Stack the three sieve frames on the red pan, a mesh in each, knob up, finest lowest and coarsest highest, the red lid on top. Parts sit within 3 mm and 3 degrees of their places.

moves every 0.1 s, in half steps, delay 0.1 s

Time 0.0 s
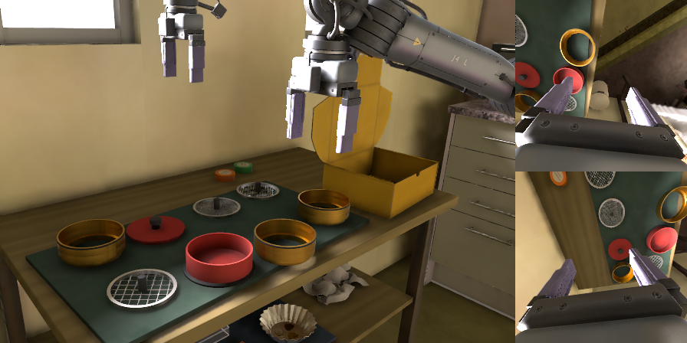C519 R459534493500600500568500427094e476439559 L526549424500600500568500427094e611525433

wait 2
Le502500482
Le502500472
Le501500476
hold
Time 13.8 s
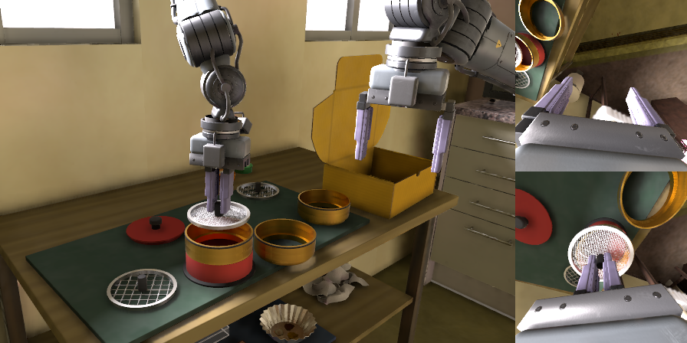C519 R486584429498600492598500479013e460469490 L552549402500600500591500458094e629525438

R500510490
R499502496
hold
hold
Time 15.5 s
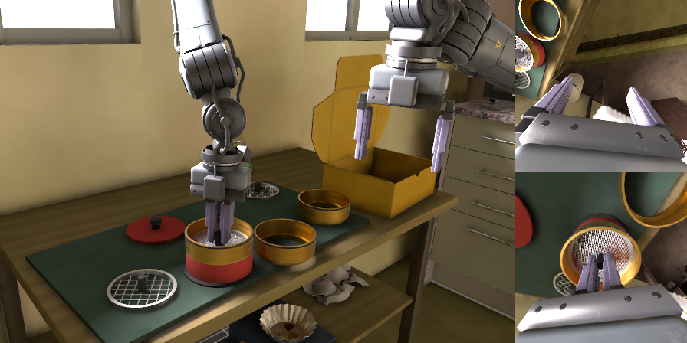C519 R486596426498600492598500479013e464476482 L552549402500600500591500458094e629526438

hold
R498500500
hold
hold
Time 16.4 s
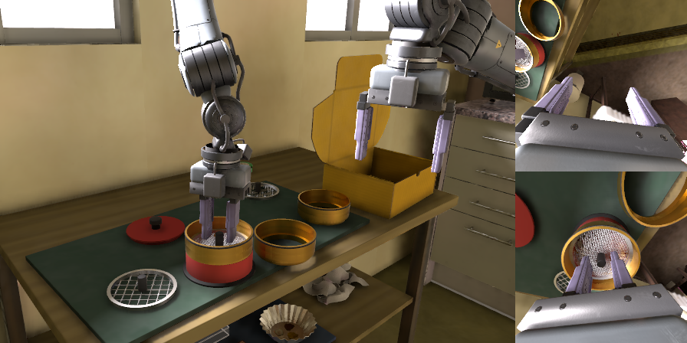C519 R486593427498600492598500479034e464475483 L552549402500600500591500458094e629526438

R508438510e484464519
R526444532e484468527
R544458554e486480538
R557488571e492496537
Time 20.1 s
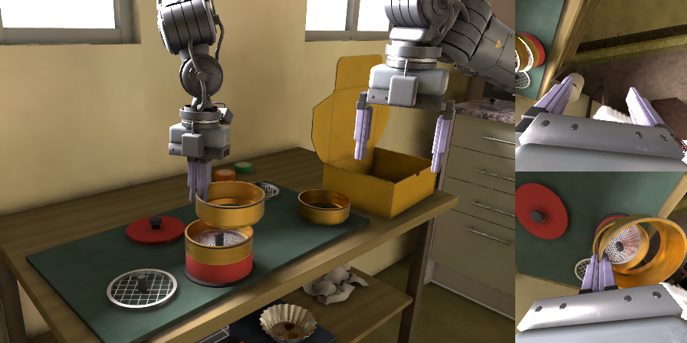C519 R475580431498600492598500479003e459465493 L552549402500600500591500458094e629525438

R493514496
hold
hold
hold
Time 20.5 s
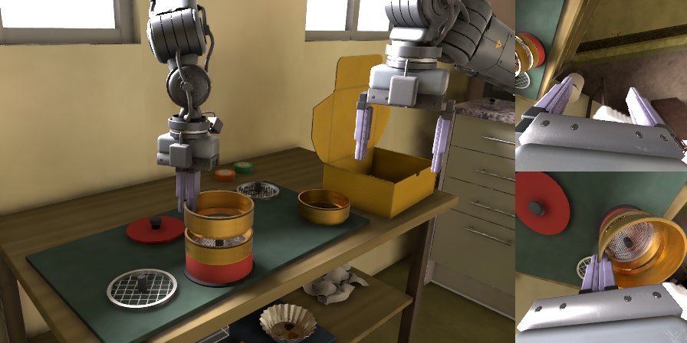C519 R472583429498600492598500479003e459467491 L552549402500600500591500458094e629525438

R502504502
R502510502
R502514502
R500516500e502502490
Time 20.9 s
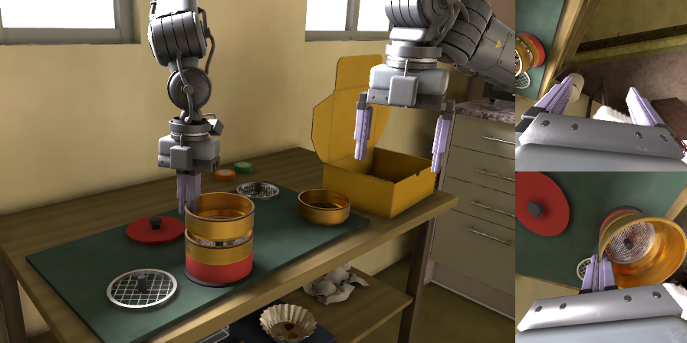C519 R472585430498600492598500479003e459468491 L552549402500600500591500458094e629525438

R500516500
R498512500
R500508500
R500506500500500498524
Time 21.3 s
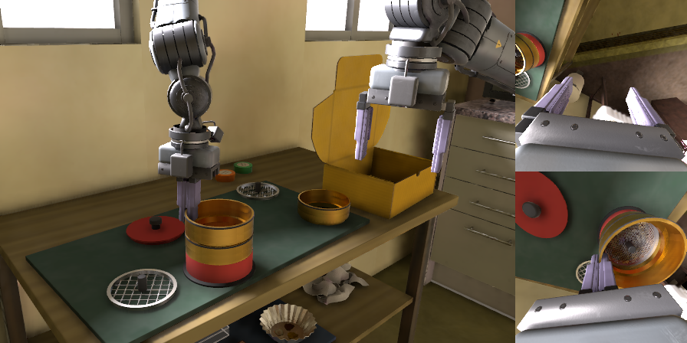C519 R472588430498600492598500479003e460469489 L552549402500600500591500458094e629525438

hold
R500502500500500500500
hold
hold
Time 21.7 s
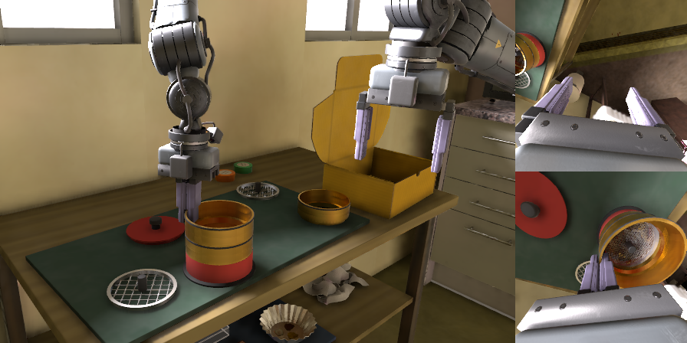C519 R472588429499600492598500479013e460469489 L552549402500600500591500458094e629525438

hold
hold
hold
R500484500
R500468500500500500513
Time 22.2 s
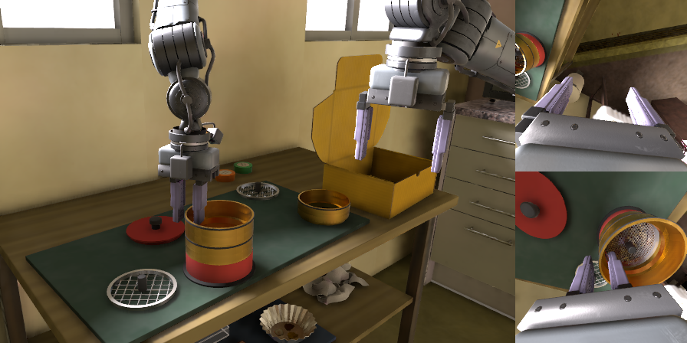C519 R472588430499600492598500479027e460469489 L552549402500600500591500458094e629525438

R500452502
R501444506
R507452524
R516468550500498500500
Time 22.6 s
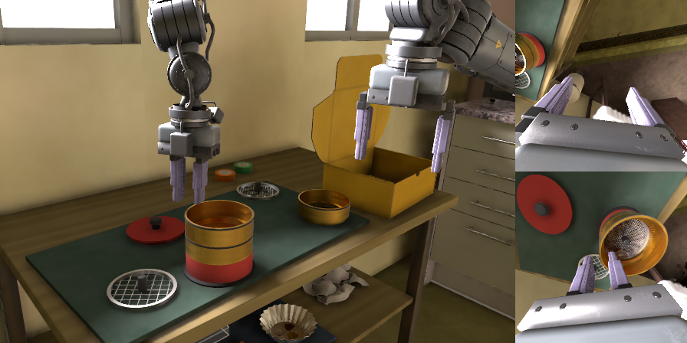C519 R472577430498600492598500479028e458464493 L552549402500600500591500458094e629525438

R525486577
R530498592500498500500
R531506598e500482569
R531510598500498500500
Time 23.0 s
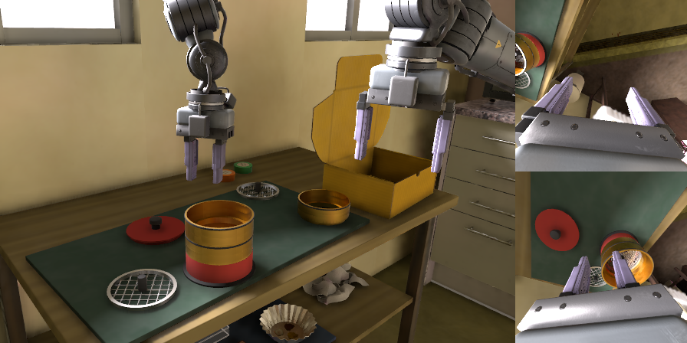C519 R478575448498600492598500481040e457461507 L552549402500600500591500458094e629525438

R531514596
R533520599500498498500
R531522596500496498500
R529522596
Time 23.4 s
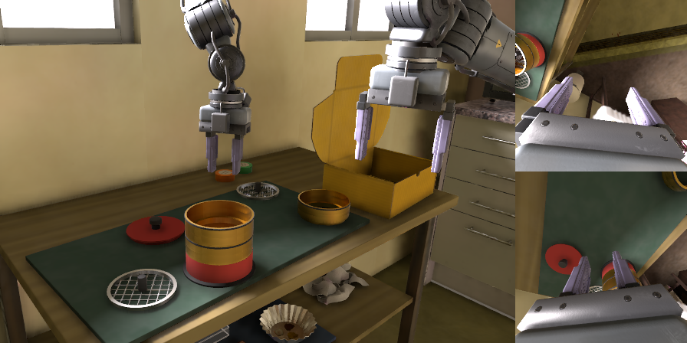C519 R485578469499600492598500482040e458457522 L552549402500600500591500458094e629525438

R529522596500498500500
R531524596500498500500
R531526596500498500500
R532528594500498500500
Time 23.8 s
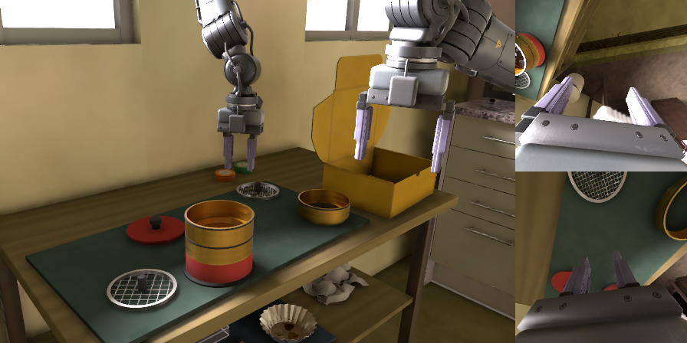C519 R492583491499600492599500484040e461454533 L552549402500600500591500458094e629525438

R530530594500498500500
R528530591500498500500
R526530585500498500500
R522530572
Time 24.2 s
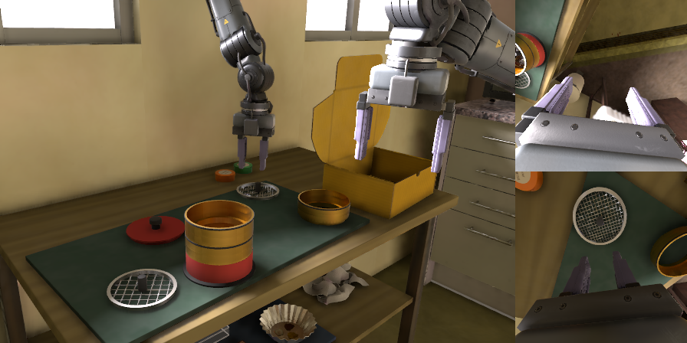C519 R498590511499600493599500486040e463454537 L552549402500600500591500458094e629525438

R517526548
R511518527498498500500e502516500
R504510511e501506504
hold
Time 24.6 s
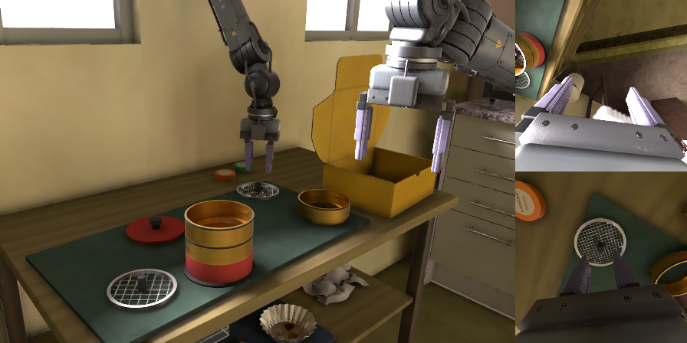C519 R501595521499600492599500487040e463459537 L552549402500600500591500458094e629525438

hold
hold
R500514500
R500530500
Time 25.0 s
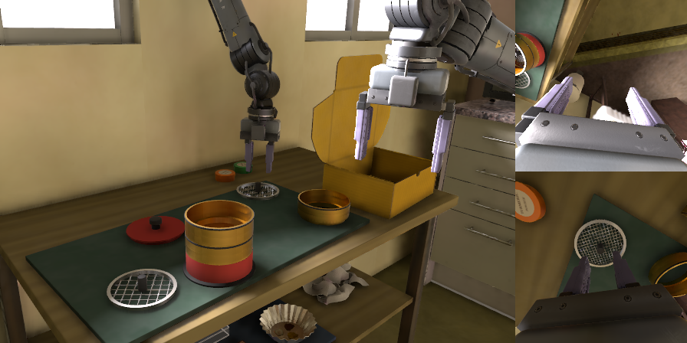C519 R501595521499600492599500487040e463459537 L552549402500600500591500458094e629525438

R500542498
R500548498500500500460
R500540500
R500526500
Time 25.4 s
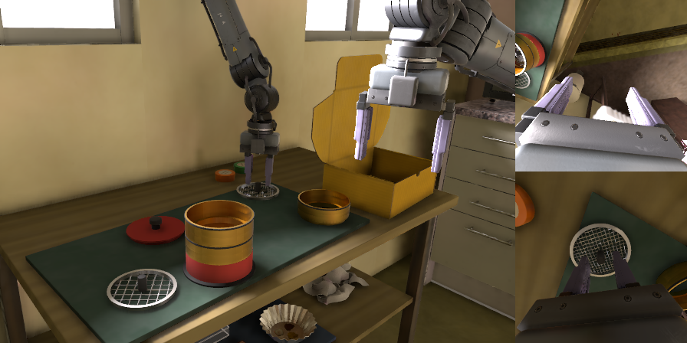C519 R501605521499600492599500487040e463467533 L552549402500600500591500458094e629525438

R498512500
hold
hold
hold
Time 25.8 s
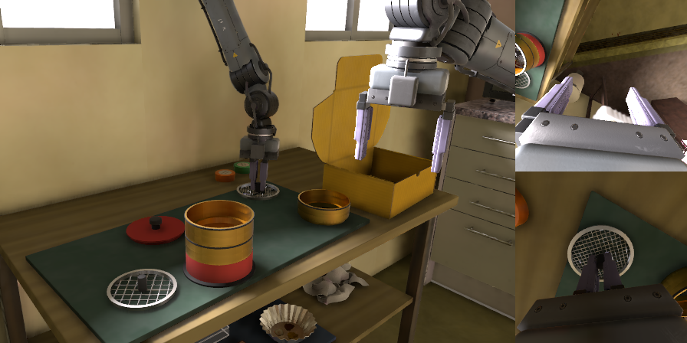C519 R501607521499600492599500487014e464471531 L552549402500600500591500458094e629525438

R500484500
R499466494
R493446474
R490434449
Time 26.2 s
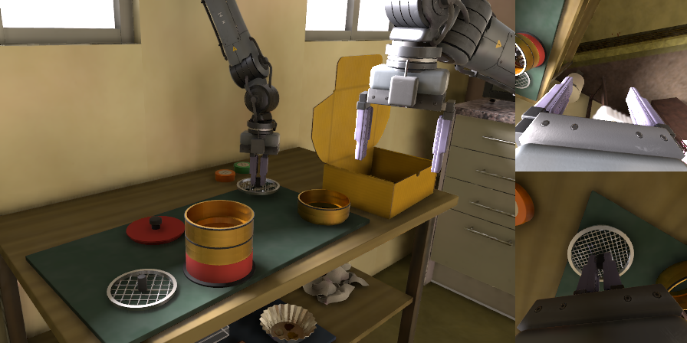C519 R501602520499600492599500487014e463467533 L552549402500600500591500458094e629525438

R488436428
R489446414500498500500
R486454407
R485460405500498500500
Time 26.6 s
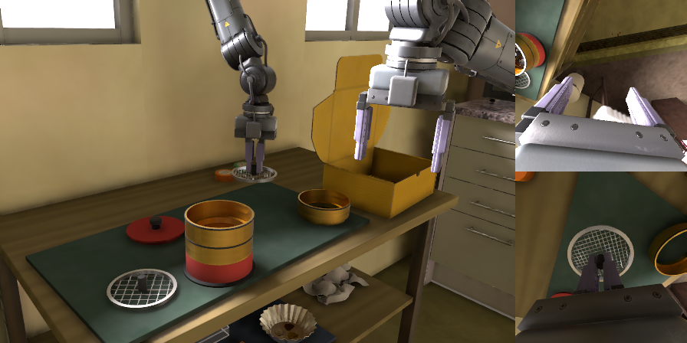C519 R499589503499600492599500488014e462457536 L552549402500600500591500458094e629525438

R483464403
R485468401502498500500
R486470399
R484474399500498500500
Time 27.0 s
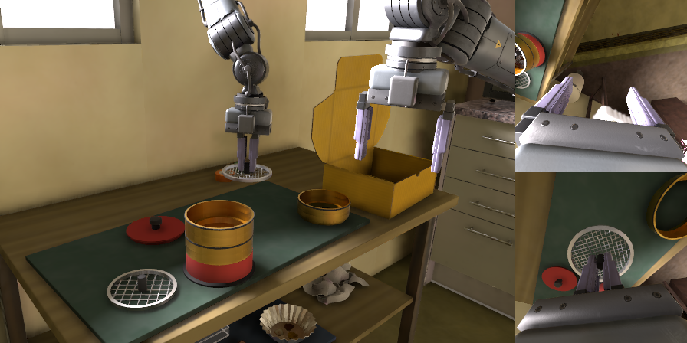C519 R495581481499600492599500489014e461457531 L552549402500600500591500458094e629525438

R484478399e487520436
R484480399500498500500e490522429
R482480396500496500500e494522427
R484484399
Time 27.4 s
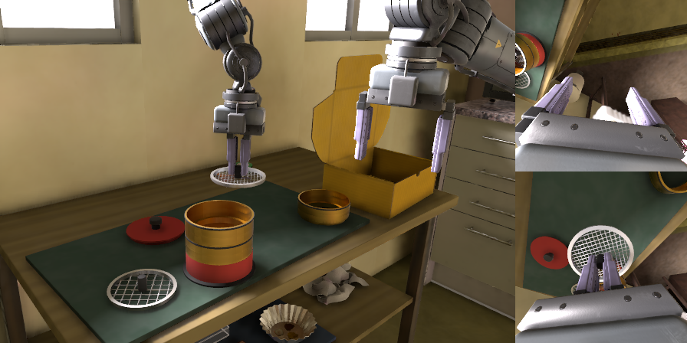C519 R491576459499600492600500490014e458462518 L552549402500600500591500458094e629525438

R484490397500498500500
R484494399
R484500407
R486508420500498500500
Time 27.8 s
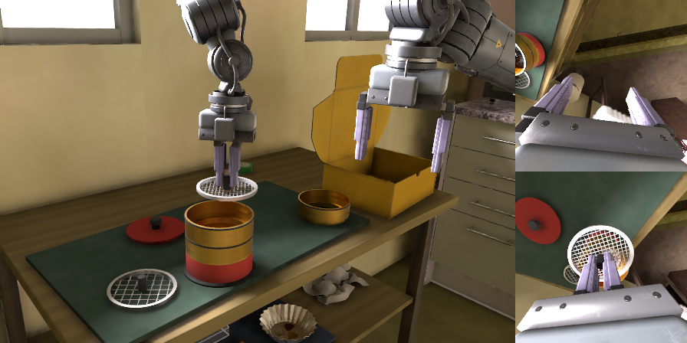C519 R488574436500600492600500492014e458467502 L552549402500600500591500458094e629525438

R493516445
R495518473e506506471
R498512491
R498502498
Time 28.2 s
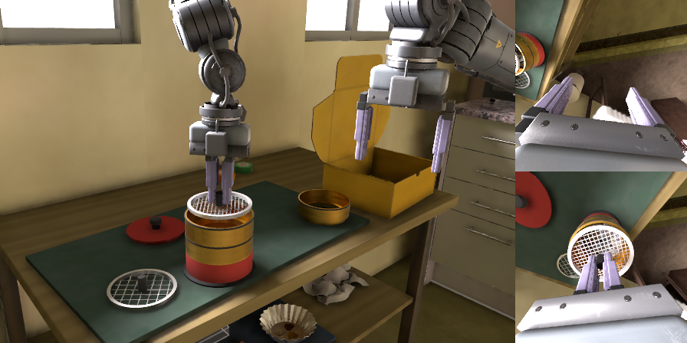C519 R486577426500600492600500493014e460471491 L552549402500600500591500458094e629525438

hold
hold
R500504502
R500508500
R500514500
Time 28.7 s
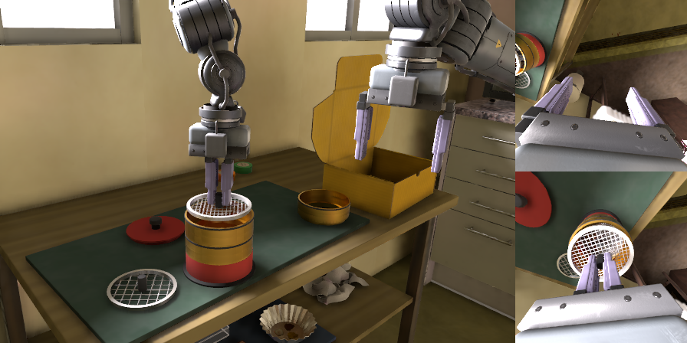C519 R486578426500600492600500492014e460471490 L552549402500600500591500458094e629525438

R500516500
R502522500
R500526500
R500526500
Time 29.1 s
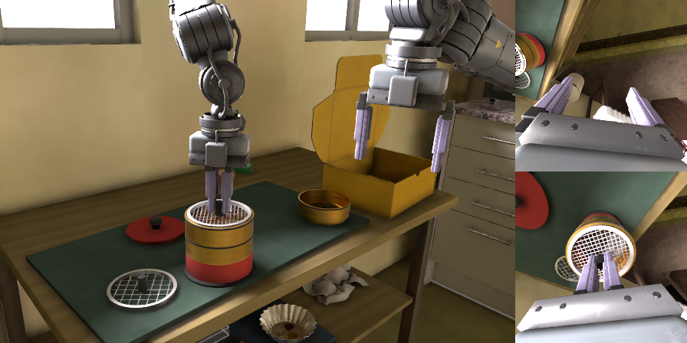C519 R486582426500600492600500492014e461472490 L552549402500600500591500458094e629525438

R500524500
R500520500
R500514500
R500510500
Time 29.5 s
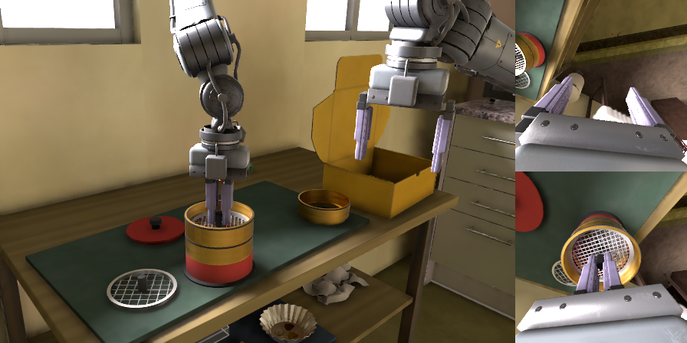C519 R486587426500600492600500492014e462475489 L552549402500600500591500458094e629525438

R500506500500500500520
hold
hold
hold
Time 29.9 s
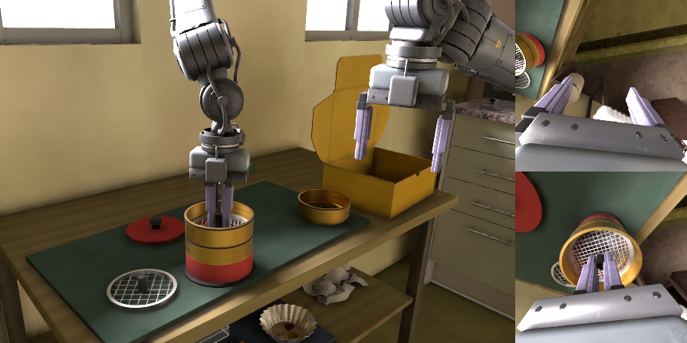C519 R486588426500600492600500492022e463476488 L552549402500600500591500458094e629525438

hold
hold
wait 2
R500482500
R500464500
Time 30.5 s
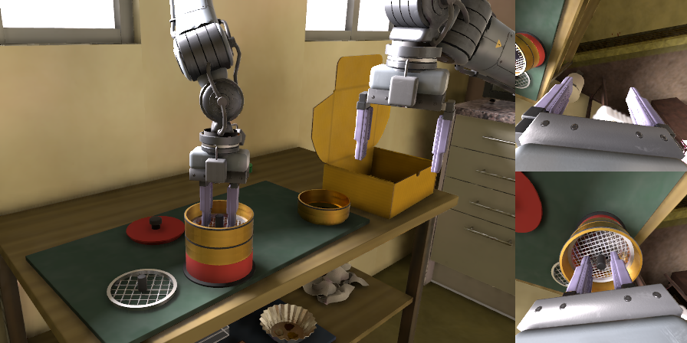C519 R486588426500600492600500492034e463476488 L552549402500600500591500458094e629525438

R502450500500498500500
R507446507500496500500
R523458529502488500500
R543478552502478500500
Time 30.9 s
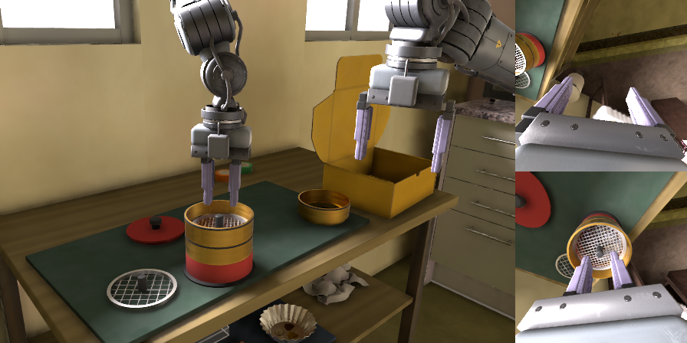C519 R487577428500600492600500495034e461471491 L552549402500600500591500458094e629525438

R559498569502468500500e494492527
R568510579502464500500e496498528
R569518583502462500500e500508531
R571524584502462500500e501512527
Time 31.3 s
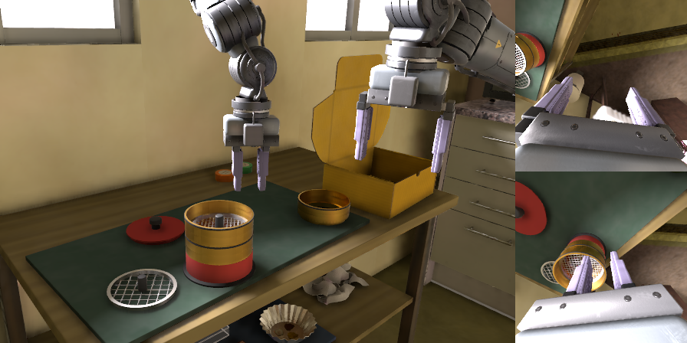C519 R500577443501600493598501519034e459470498 L552549402500600500591500458094e629525438

R569528583502464500500e504516521
R567532581502464500500e506522520
R567536581502464500500e509526516
R568538579500464498500e512528513
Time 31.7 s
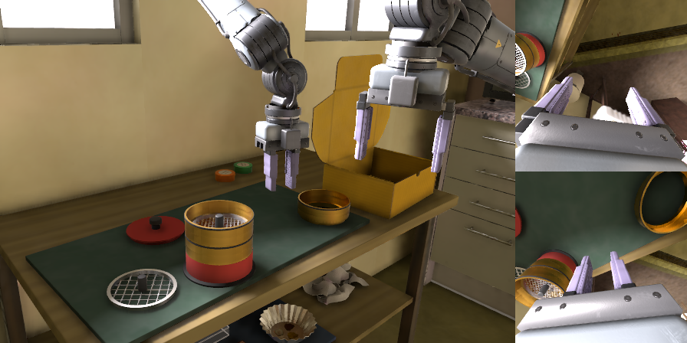C519 R515583461502600495589501546034e460474503 L552549402500600500591500458094e629525438

R562538574500466498500
R552536564502472500500
R536530544502480500500
R520522522500488500500
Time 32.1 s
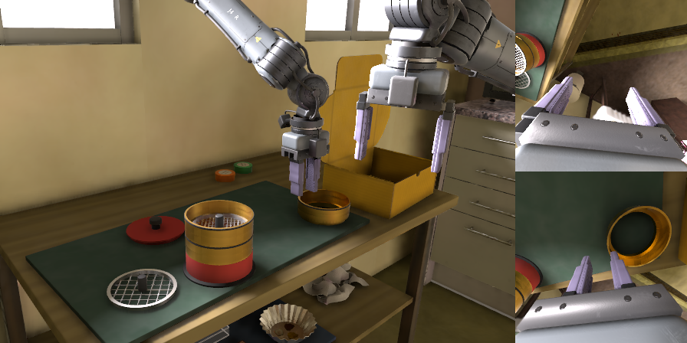C519 R528591477503600497576500565034e463480505 L552549402500600500591500458094e629525438

R508512510
hold
hold
hold
R498514500
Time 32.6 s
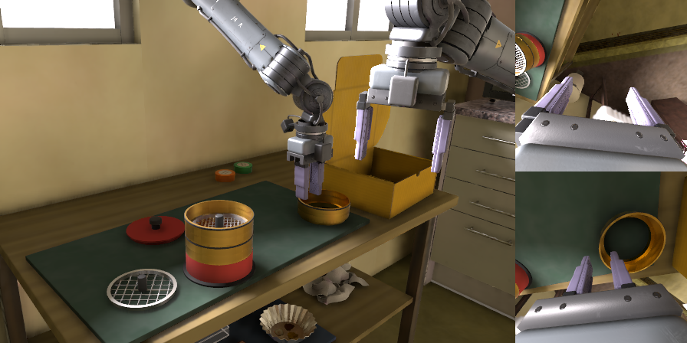C519 R530594479503600497573500568034e464483505 L552549402500600500591500458094e629525438

R500528500
R502538500
R500542500500500500466
R500536502
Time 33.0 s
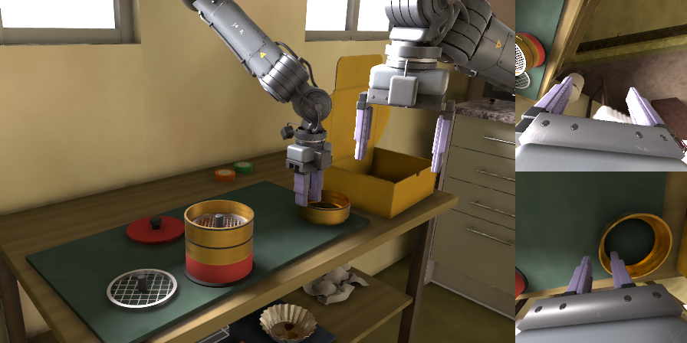C519 R530599479503600497573500568034e466485504 L552549402500600500591500458094e629525438

R500524502
R500512500
hold
hold
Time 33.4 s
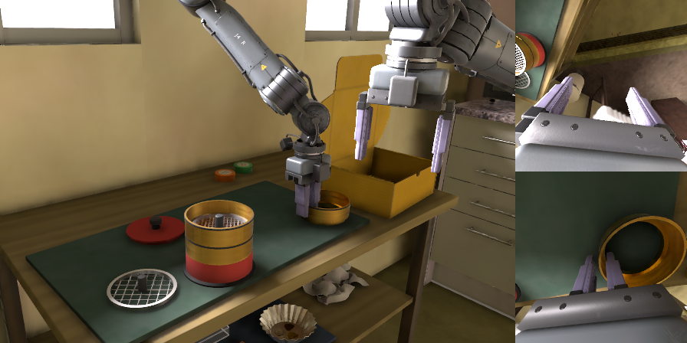C519 R530605479503600497573500568014e467488503 L552549402500600500591500458094e629525438

hold
hold
hold
R500484500
R496464497e487478502
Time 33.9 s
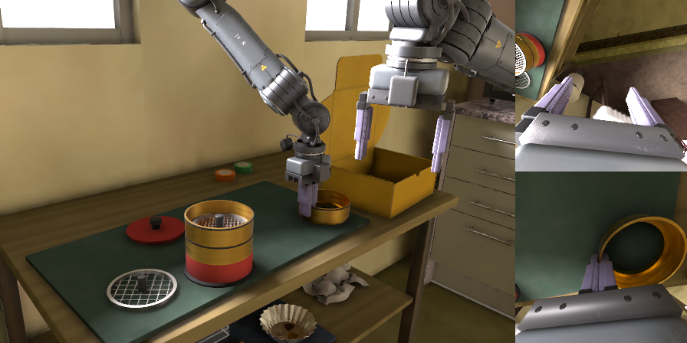C519 R530605479503600497573500568004e467488503 L552549402500600500591500458094e629525438

R483442482
R470428465
R455430450
R445438438
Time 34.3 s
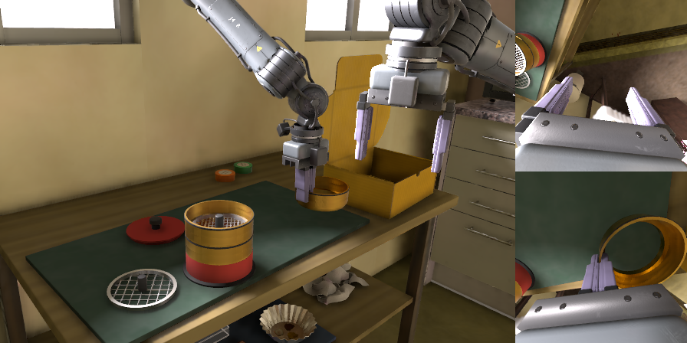C519 R527593475503600497573500568004e463481504 L552549402500600500591500458094e629525438

R441446431
R439454428e488464481
R438462426e488466477
R436466424e493472476
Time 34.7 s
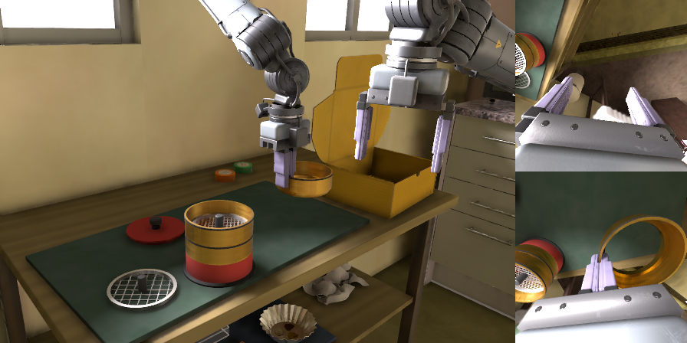C519 R514581460503600497573500568004e460472502 L552549402500600500591500458094e629525438

R434470423e495478476
R432474423e497482473
R432478423e498484469
R432482421
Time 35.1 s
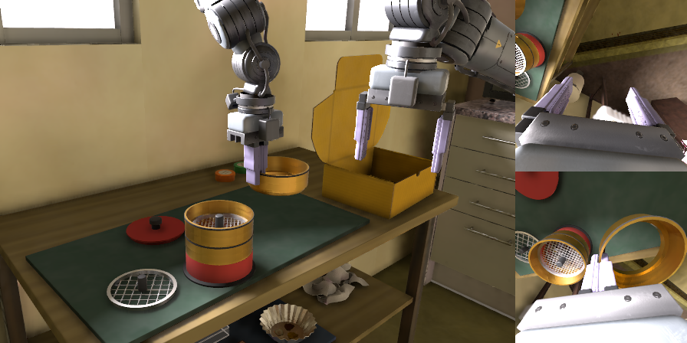C519 R499574444503600497573500568004e458467497 L552549402500600500591500458094e629525438

R432486421
R432492423
R437500428
R447508438
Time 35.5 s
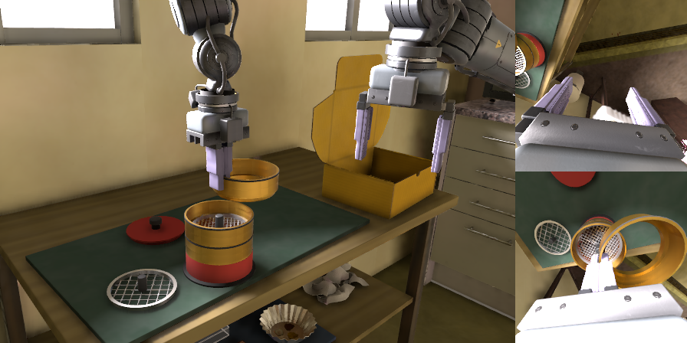C519 R484571427503600497573499568004e459466489 L552549402500600500591500458094e629525438

R465516460
R482520480
R493514494
hold
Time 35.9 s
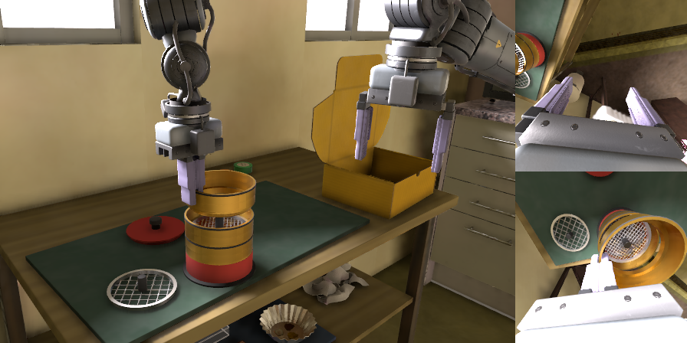C519 R476574417503600497573500568004e462467481 L552549402500600500591500458094e629525438

hold
R500504500
R500510500
R500514500
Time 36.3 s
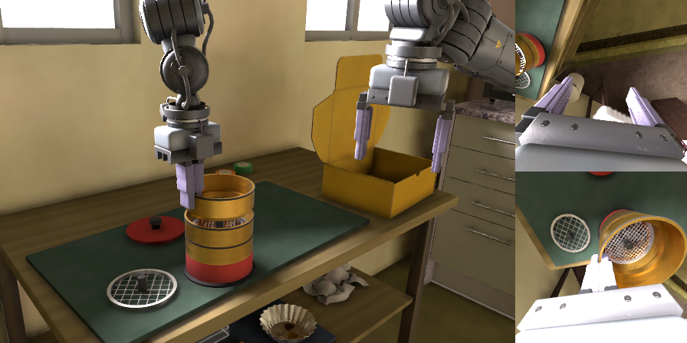C519 R476575417503600497573500568004e462468481 L552549402500600500591500458094e629525438

R500516500
R500516500
R502514500
R502508500
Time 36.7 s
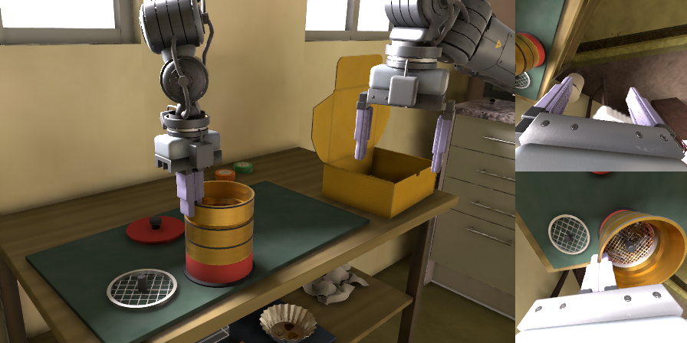C519 R476579417503600497573500568004e462470480 L552549402500600500591500458094e629525438

R500506500500500500524
hold
hold
hold
